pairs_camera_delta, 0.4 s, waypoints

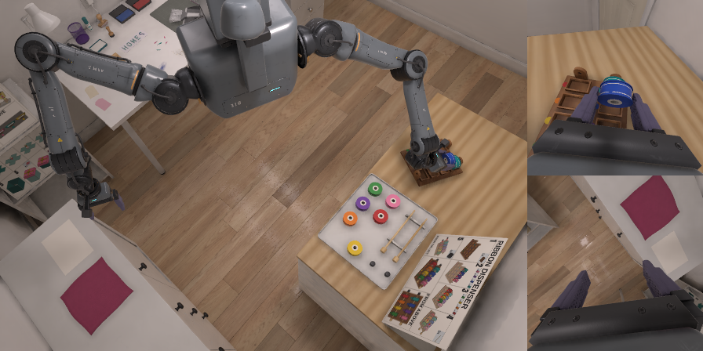R -544 120 1247, 4 57 82, -94 29 -16, 94. L 753 -63 1483, 82 1 57, 29 85 -43, 57. Base. Camera 1472, -9 -43 -90

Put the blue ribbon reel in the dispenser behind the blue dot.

R: position x=+0 y=+0 z=+0 | L: position x=+4 y=+21 z=+43 rotation rx=-0.4 ry=+0.5 rz=+0.2 grip=+15 | base forward=+0 left=+0 turn_left=+0.0
